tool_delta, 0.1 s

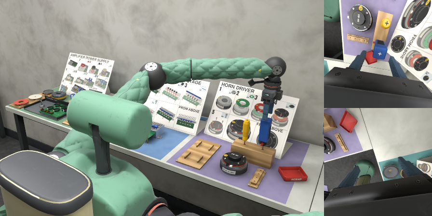R 595 493 901, 0 100 0, 82 0 -57, 110. L 460 576 1248, 0 100 0, 54 0 84, 66. Camera 828, 0 40 92, 100 0 0

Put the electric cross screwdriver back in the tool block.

R501500500 L508470464
